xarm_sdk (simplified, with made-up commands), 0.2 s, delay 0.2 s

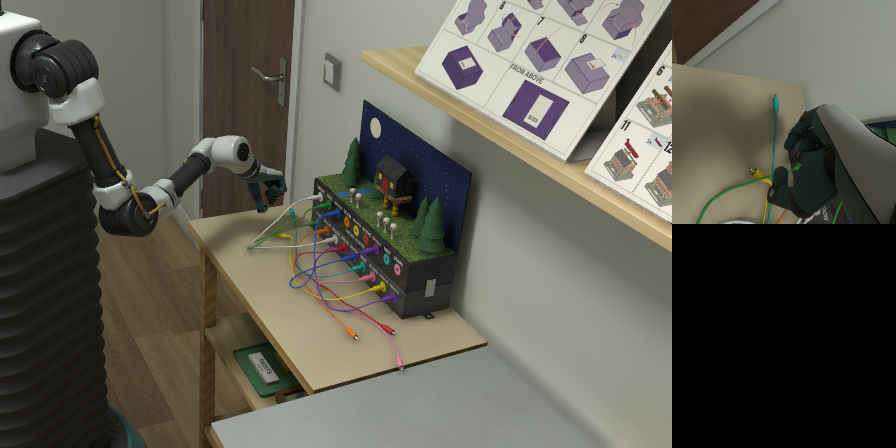R 488 -376 74, 6 -37 -93, 99 12 1, 11, tips 17 28 107, 18 66 108, 6 44 74, -10 40 66, -21 40 59. Base. Camera -1148 -1362 1067, 79 39 -47, 48 -88 8
arm.set_servo_cartesian([487.8, -376.4, 74.4, 179.3, 21.8, 96.8])
arm.set_gripper_position(101)
arm.move_thumb(17.2, 28.2, 106.5)
arm.move_index(17.7, 65.7, 107.8)
arm.move_middle(6.4, 43.5, 74.2)
arm.move_ring(-9.6, 39.9, 65.8)
arm.move_little(-21.0, 39.6, 59.1)
base.move(0.0, 0.0, 0.0)

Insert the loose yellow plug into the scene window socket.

arm.set_servo_cartesian([486.8, -386.5, 26.8, 179.7, 21.8, 98.5])
arm.set_gripper_position(100)
arm.move_thumb(17.5, 27.5, 106.4)
arm.move_index(17.7, 65.1, 107.6)
arm.move_middle(6.4, 43.5, 74.3)
arm.move_ring(-9.7, 39.9, 65.8)
arm.move_little(-20.8, 39.6, 59.1)
